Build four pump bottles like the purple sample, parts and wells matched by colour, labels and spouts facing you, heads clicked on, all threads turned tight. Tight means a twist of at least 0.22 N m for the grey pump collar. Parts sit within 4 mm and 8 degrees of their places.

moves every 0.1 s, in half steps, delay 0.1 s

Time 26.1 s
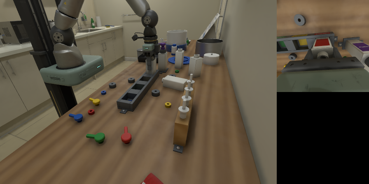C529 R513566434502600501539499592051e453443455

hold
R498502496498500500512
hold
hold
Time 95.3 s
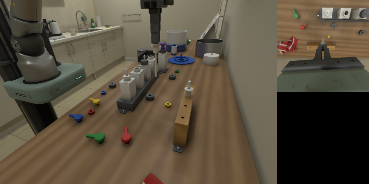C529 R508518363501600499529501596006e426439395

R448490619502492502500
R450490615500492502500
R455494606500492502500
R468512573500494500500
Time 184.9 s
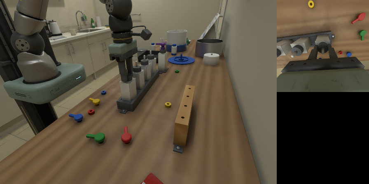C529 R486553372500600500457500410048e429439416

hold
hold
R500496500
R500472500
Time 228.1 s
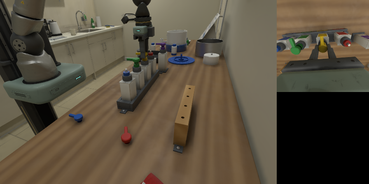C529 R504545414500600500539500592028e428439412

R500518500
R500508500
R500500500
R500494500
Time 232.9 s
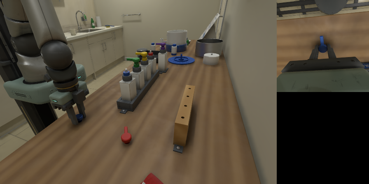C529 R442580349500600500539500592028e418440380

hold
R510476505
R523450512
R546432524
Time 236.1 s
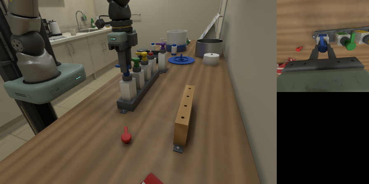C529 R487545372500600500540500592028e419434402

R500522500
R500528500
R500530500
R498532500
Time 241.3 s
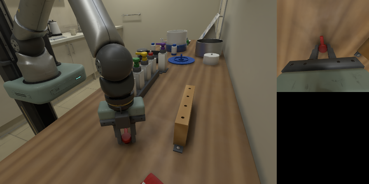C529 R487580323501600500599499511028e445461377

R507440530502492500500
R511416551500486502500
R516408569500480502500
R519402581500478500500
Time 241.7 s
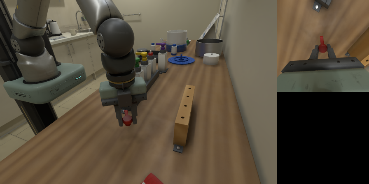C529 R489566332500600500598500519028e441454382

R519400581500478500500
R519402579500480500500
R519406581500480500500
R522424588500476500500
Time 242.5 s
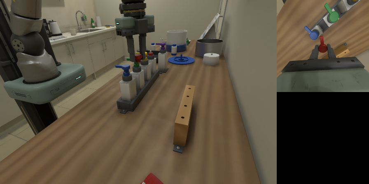C529 R499534376500600500582499557028e423436406

R531498624500466500500
R531496624500466500500
R529496626502466498500
R531498626502466498500
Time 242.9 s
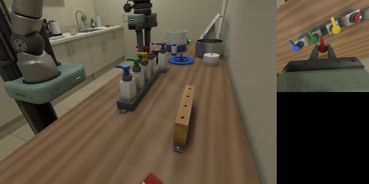C529 R505534400500600500567500574028e424436411

R529498624500466500500
R529498620500468500500
R526502608500472500500e521516538
R519518575500480500500e523516532
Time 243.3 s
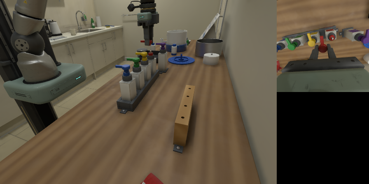C529 R512534429500600500544500590028e429439421

R509532539502490500500
R503524512502496500500
R500508504
hold
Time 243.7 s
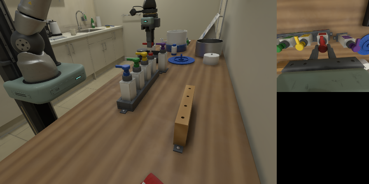C529 R513538435500600501540499592028e431441423

hold
R500510498
R500520498500500498500
R502522498
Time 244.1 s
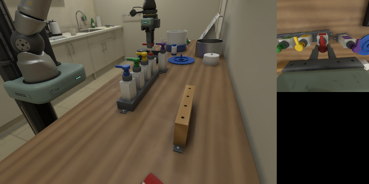C529 R513540435501600501540499592028e432442423

R500518500
R500518500
R500516500
hold
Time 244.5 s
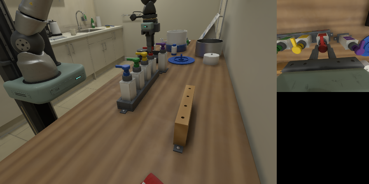C529 R513544435501600501540499592028e433443424

R500502500
hold
hold
R500508500
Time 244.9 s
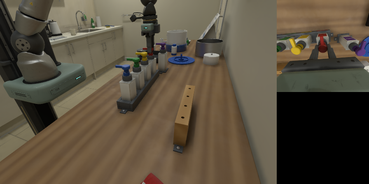C529 R513544435501600501540499592028e433443424

R500514500
R500520500
R500526500
R500530500
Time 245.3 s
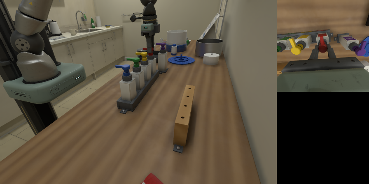C529 R513545435502600501540499592028e434443424

R500532500
hold
R500526500
R500516500
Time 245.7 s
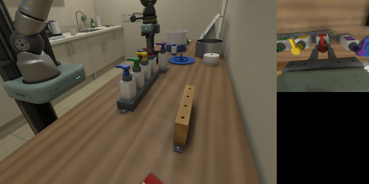C529 R513545435502600501540499592028e434443424

R500506500
R500498500
R500492500
hold
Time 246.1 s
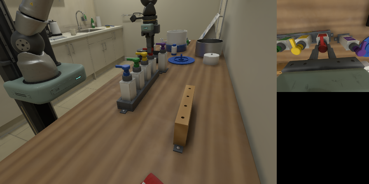C529 R513544435501600501540499592028e433443424

hold
hold
R502502500
R502506500500500500506
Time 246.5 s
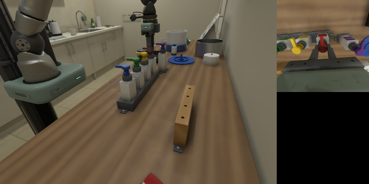C529 R513544434501600501540499592028e433443424

R500506500
R500502500500500500513
R500500500
R500498500
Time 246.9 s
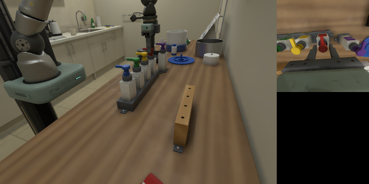C529 R513544435501600501540499592041e434443424

R498480500
R496458502
R486434505
R473420510500500500540
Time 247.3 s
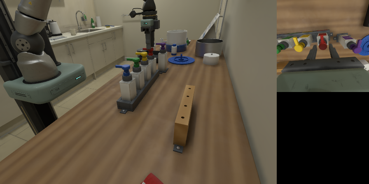C529 R512536435501600501540499592041e429440423

R463420515500500500540
R461432517498500502540
R467458513498500502529
R479482508
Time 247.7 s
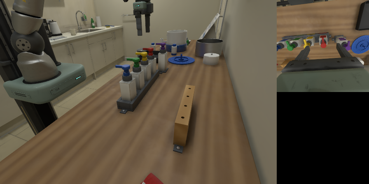C529 R505522438501600500540500592107e421435422

R490496505
hold
hold
hold
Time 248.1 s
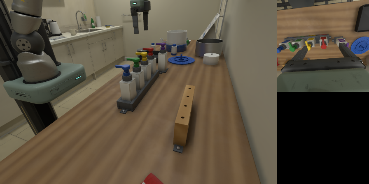C529 R503521439500600500540500592110e418434422

hold
hold
hold
hold
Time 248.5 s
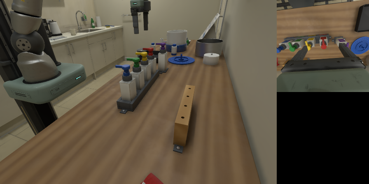C529 R503521439500600500540500592110e418434422

hold
hold
hold
hold
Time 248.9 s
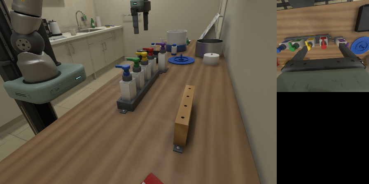C529 R503521439500600500540500592110e418434422

hold
hold
hold
hold
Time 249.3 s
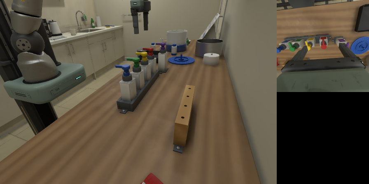C529 R503521439500600500540500592110e418434422

done
